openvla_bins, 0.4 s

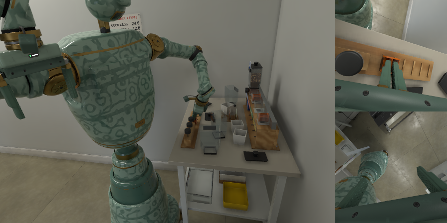R -273 -22 449, 10 89 45, -61 41 -68, 110. L 151 33 1140, -22 67 71, 21 -68 71, 5. Base. Camera 610, -10 -89 -45

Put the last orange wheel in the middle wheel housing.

128 128 128 128 128 128 255 128 123 125 128 128 128 1 128 128 128
